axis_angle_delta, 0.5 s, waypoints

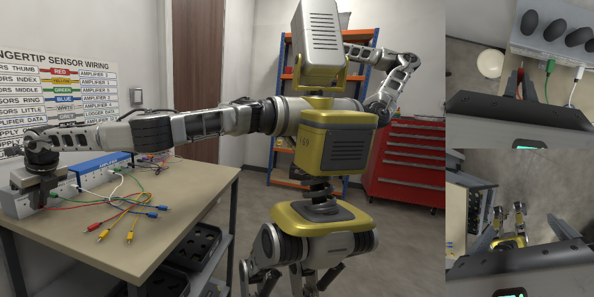R 290 -180 352, 0 0 -100, 0 -100 0, 110. L 51 810 55, 21 31 -93, 84 -55 0, 12. Base. Camera -596 425 388, 94 -20 -27, -20 -98 4

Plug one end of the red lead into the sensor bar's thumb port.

right position: 0.0 0.0 0.0; rotation: -0.29 -0.96 0.01 0.2
left position: 0.2 0.8 -0.2; rotation: 0.62 0.46 0.64 0.3; gripper: 0.0
base: 0.0 0.0 0.0
